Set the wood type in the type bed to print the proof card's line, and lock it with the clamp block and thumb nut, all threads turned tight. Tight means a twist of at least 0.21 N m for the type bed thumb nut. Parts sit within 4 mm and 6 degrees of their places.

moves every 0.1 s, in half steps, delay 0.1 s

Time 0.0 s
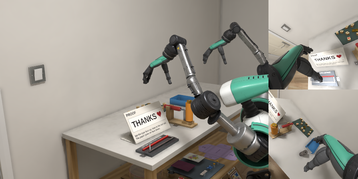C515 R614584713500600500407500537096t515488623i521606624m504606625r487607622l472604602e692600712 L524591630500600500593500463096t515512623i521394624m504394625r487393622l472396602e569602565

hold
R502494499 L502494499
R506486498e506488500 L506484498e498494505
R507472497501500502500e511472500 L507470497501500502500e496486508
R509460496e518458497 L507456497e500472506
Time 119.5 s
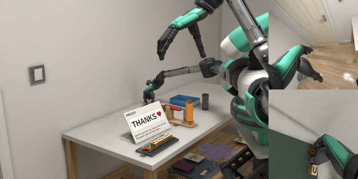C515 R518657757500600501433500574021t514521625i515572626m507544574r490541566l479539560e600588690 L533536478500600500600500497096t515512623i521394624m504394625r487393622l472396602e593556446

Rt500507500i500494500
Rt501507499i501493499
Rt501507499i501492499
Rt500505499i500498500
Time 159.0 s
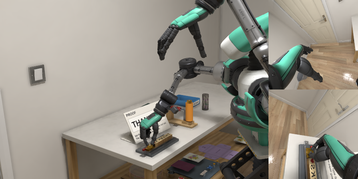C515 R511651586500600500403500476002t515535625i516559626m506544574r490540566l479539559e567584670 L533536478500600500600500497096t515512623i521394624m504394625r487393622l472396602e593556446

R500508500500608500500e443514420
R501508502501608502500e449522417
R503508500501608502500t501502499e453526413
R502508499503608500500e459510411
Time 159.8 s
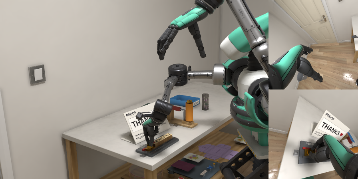C515 R511651586501600500462500593002t515535624i516559626m506544574r490540566l479539559e550585640 L533536478500600500600500497096t515512623i521394624m504394625r487393622l472396602e593557446

R498492501498434501500t500501500e514472543
R500496503498396501500e527464573
R501498502500380500500t499499501
R500500500500378500500t499499500e548476594
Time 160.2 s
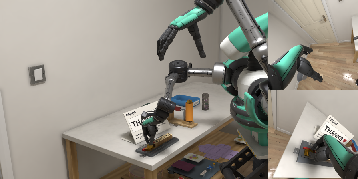C515 R511650586501600500434501576000t516536624i516558626m506544574r490540566l479539559e552581646 L533536478500600500600500497096t515512623i521394624m504394625r487393622l472396602e593557446

R500500500500378500500
R500500500500378500500e562486589
R502498499499376498500
R502498499497386500500e554490562
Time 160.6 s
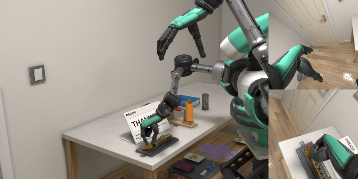C515 R511650586501600501400501502001t515535624i516558626m506544574r490540566l479539559e562577663 L533536478500600500600500497096t515512623i521394624m504394625r487393622l472396602e593557446

R500500500497402500500
R498500501497414500500
R500498500496420498500
R500498500497424500500
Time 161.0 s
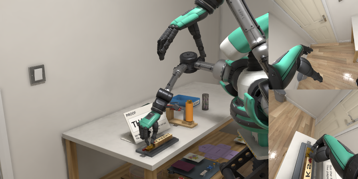C515 R512650586501600501423501437001t515535624i516558626m506544574r490540566l479539559e570576672 L533536478500600500600500497096t515512623i521394624m504394625r487393622l472396602e593557446

R499498498497426500500
R499500498499424498500e489558494
R499498498499410498500e483582483
R501500502499400498500
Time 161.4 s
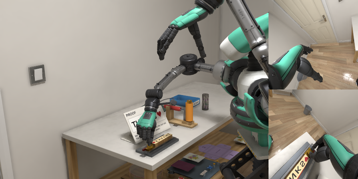C515 R511650586500600501464501407001t515535624i516558626m506544574r490540566l479539559e569581672 L533536478500600500600500497096t515512623i521394624m504394625r487393622l472396602e593557446

R502508499497426500500
R502516499497470500500
R500516500500530500500
R500514503503576500500
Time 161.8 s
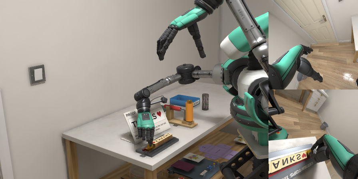C515 R511651586500600499511499401002t515535624i516558626m506544574r490540566l479539559e565590667 L532536478500600500600500497096t515512623i521394624m504394625r487393622l472396602e593556446

R500514503503594500500
R501512502500590500500t502500501
R501512502498586501500
R501514502500586500500t503500501
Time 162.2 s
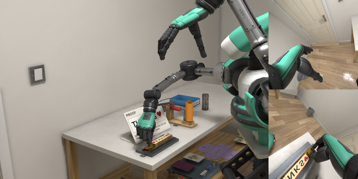C515 R511651586500600501465501406001t513535624i516559626m506544574r490540566l479539559e570586673 L533536478500600500600500497096t515512623i521394624m504394625r487393622l472396602e593556446

R501514502500586500500
R501512502500594500500t503501500
R501512502498602501500
R501510502500608503500e456518453
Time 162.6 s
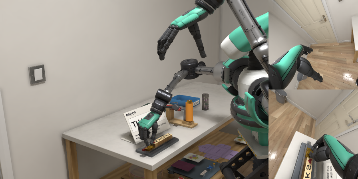C515 R511651586501600500415501448002t515534625i516558626m506544574r490540566l479539559e570586673 L533536478500600500600500497096t515512623i521394624m504394625r487393622l472396602e593556446

R500510500501608502500e447514443
R500510500500608500500t502502500e442514428
R500510500500608500500t502502499e444520419
R502510499501608502500i500501500e448524410
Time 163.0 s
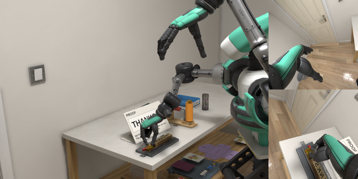C515 R511651586500600499402500518002t515534625i516558626m506544574r490540566l479539559e562589663 L533536478500600500600500497096t515512623i521394624m504394625r487393622l472396602e593557446

R502510499501608502500e455520409
R502510499500606500500e459490411
R500508500500604500500e464462414
R499500498503574500500t503503500e477460438
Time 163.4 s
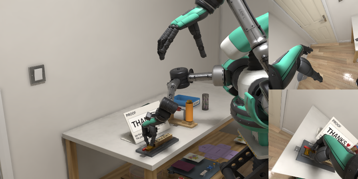C515 R511651586500600499439501579002t515535624i516559625m506544574r490540566l479539559e553591646 L533536478500600500600500497096t515512623i521394624m504394625r487393622l472396602e593556446

R499492498
R498490501500476500500
R497492503498430501500t500501500e514470546
R500496503498402501500t498499500i500499500e525464568
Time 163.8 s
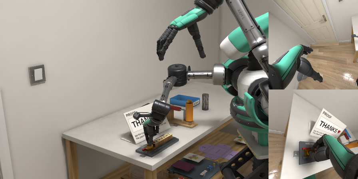C515 R511651586501600500462500592000t517537624i516559626m506544574r490540566l479539559e550585640 L532536478500600500600500497096t515512623i521394624m504394625r487393622l472396602e593556446

R500498500500394500500t498498500
R500498500500394500500
R500502500500394500500t499499500e547482581
R500500500500394500500
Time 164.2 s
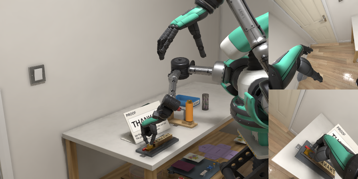C515 R511650586501600500411501546000t516536624i516558626m506544574r490540566l479539559e556579654 L533536478500600500600500497096t515512623i521394624m504394625r487393622l472396602e593556446

R500498500499396498500
R501498502497426500500
R498498501497466503500
R500500500498492501500
